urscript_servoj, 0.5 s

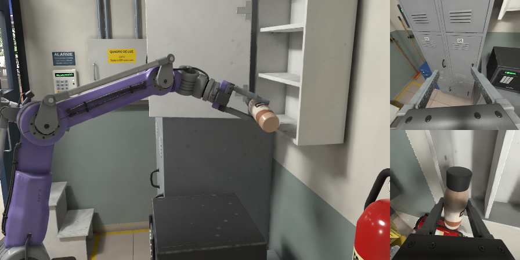R joints 20 10 71 -62 45 170, 541 -534 348, 42 -83 -36, 7 -37 93, 50. L joints 37 -31 87 68 64 99, 393 226 229, 83 -40 -39, -43 -90 2, 80. Torso joints 331. Camera -381 -962 536, 79 57 -24, 58 -81 0
servoj([0.3538, 0.1699, 1.2450, -1.0835, 0.7883, 2.9593]) # right
rq_move(95) # right
servoj([0.6413, -0.5328, 1.5228, 1.1897, 1.1113, 1.7313]) # left
rq_move(0) # left
set_torso([0.331])

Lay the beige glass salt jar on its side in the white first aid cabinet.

servoj([0.3578, 0.2031, 1.2387, -1.1151, 0.7889, 2.9673]) # right
rq_move(126) # right
servoj([0.6425, -0.5327, 1.5235, 1.1900, 1.1128, 1.7308]) # left
